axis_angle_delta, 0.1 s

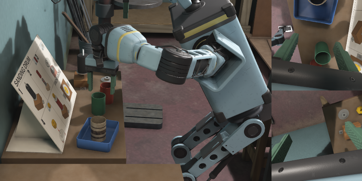R 401 -161 284, 0 0 -100, 0 100 0, 110. L 470 341 154, 0 7 -100, 97 -25 -1, 72. Camera 365 1787 929, -1 -88 -47, -100 -1 4

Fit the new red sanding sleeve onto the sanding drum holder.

right position: 0.0 0.0 0.0
left position: -0.3 -5.7 -0.1; rotation: -1.00 -0.01 -0.01 1.5
